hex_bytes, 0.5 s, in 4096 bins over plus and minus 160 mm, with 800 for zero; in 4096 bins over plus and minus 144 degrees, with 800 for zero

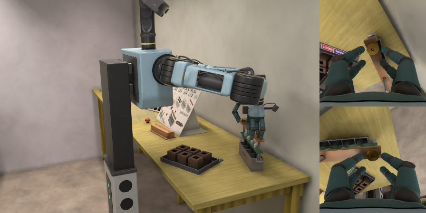R 386 443 1234, 0 100 0, -6 0 -100, 36, tips 19 -26 131, 19 26 131, -19 25 131, -19 -25 131. L 399 442 1455, 0 100 0, 94 0 -34, 35, tips 19 25 131, 19 -25 131, -19 -25 131, -19 25 131. Base. Camera 622, -1 24 97, 100 4 0

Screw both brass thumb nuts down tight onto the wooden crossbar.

80880180B7FA7FC7F9BB37FF83D8018007C68008007C97FF8008447FF81080B813800800800BC98007CD8008008328008008398098007BF801800800800
